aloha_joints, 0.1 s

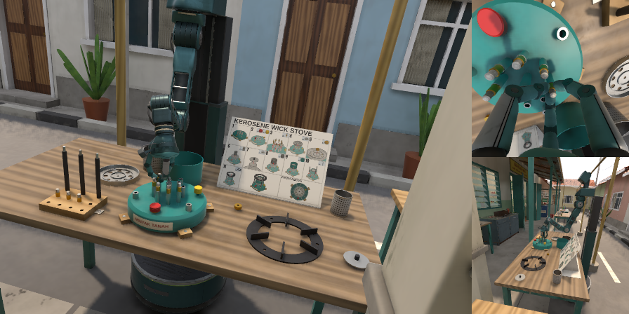R joints -16 14 108 14 -92 154, 458 121 114, -5 -11 -99, -69 -71 11, 4, tips 0 -9 149, 12 7 151, -7 4 150. Torso joints 705. Base. Camera 1309 621 595, -89 -26 -36, -32 94 12
[-0.276, 0.251, 1.890, 0.250, -1.608, 2.681, 0.03, 0.000, -0.009, 0.149, 0.012, 0.007, 0.151, -0.007, 0.004, 0.150, 0.705, 0.000, 0.000, 0.000]

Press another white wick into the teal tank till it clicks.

[-0.274, 0.246, 1.850, 0.252, -1.579, 2.671, 0.38, 0.000, 0.027, 0.117, -0.034, -0.020, 0.095, 0.037, -0.021, 0.094, 0.703, 0.000, 0.000, 0.000]
